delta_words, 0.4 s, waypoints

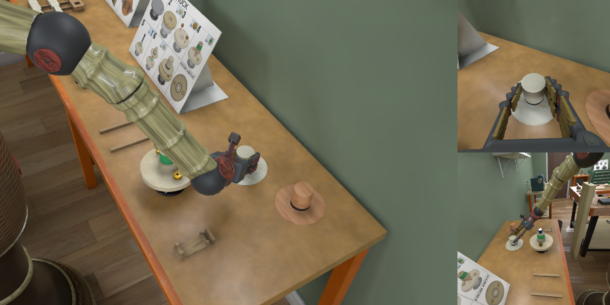R 92 898 863, 35 54 76, 91 -1 -41, 52. Camera 1790, 4 71 70, 100 -5 0

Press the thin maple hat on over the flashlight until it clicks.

R left 2 up 29 near 1 cw 1 close 6
